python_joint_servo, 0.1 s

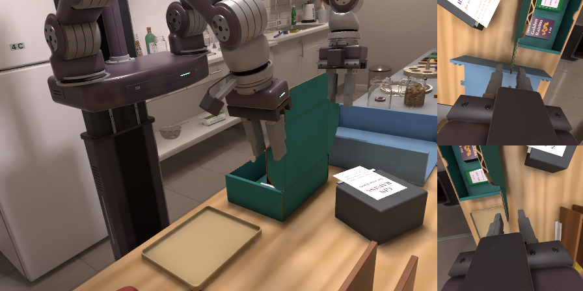R joints 1 50 10 68 16 52 -102, 585 -146 1034, 4 22 -98, 100 2 5, 32. L joints 1 48 8 73 16 49 -101, 578 155 1038, 6 -20 -98, -100 -1 -6, 30. Torso joints 811. Base. Camera 905 -606 1283, -64 67 -39, 75 66 -9
right.servo_j([0.011, 0.869, 0.166, 1.180, 0.280, 0.901, -1.776])
right.gripper.move(0.032)
left.servo_j([0.022, 0.840, 0.139, 1.271, 0.276, 0.848, -1.768])
left.gripper.move(0.030)
torso.move(0.811)
base.move(0.000, 0.000, 0.000)

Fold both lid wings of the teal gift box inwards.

right.servo_j([-0.002, 0.932, 0.167, 1.143, 0.270, 0.918, -1.740])
left.servo_j([0.012, 0.920, 0.133, 1.208, 0.270, 0.888, -1.745])
